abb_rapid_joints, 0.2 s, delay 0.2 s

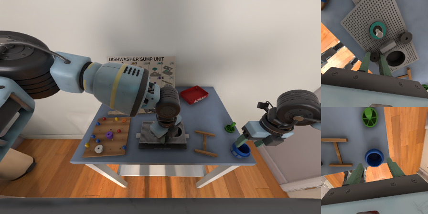R joints 128 77 -109 130 -91 84 -127, 368 -345 82, 0 0 -100, -1 -100 0, 68. L joints 129 7 -113 103 102 -66 131, 403 -21 64, -1 -1 -100, 65 -76 0, 25. Torso joints 434. Base. Head 0 46. Camera 179 0 486, 69 0 -72, 0 -100 0
T_ROB_R: MoveAbsJ [127.7,76.8,-109.4,129.8,-91.2,83.5,-126.7], vmax, fine, tool0;
T_ROB_R: g_MoveTo 68.4;
T_ROB_L: MoveAbsJ [129.2,7.0,-112.7,103.4,101.9,-66.4,131.3], vmax, fine, tool0;
T_ROB_L: g_MoveTo 25.0;
Set_torso [434.3];
Set_base [0.0,0.0,0.0];
Set_head [0.0,46.0];

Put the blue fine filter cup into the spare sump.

T_ROB_R: MoveAbsJ [127.1,76.6,-109.9,129.6,-91.7,83.0,-126.7], vmax, fine, tool0;
T_ROB_L: MoveAbsJ [125.3,7.7,-109.8,102.8,99.2,-70.2,81.6], vmax, fine, tool0;
T_ROB_L: g_MoveTo 20.2;
Set_torso [437.6];
Set_base [0.0,-0.1,0.0];
Set_head [0.0,45.9];
